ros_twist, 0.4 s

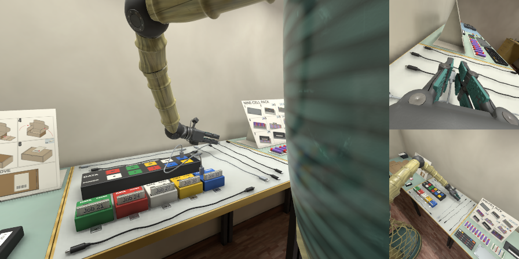R 690 -588 859, -35 -89 -31, -93 37 -1, 15. Base. Camera 153 178 1096, 65 -74 -20, -75 -66 -2

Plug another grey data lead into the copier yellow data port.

twist: {linear: {x: 0.006, y: 0.051, z: 0.236}, angular: {x: 0.22, y: -0.10, z: -0.24}}
gripper: {position: 0.000}
cmd_vel: {linear: {x: 0.000, y: 0.000}, angular: {z: 0.000}}
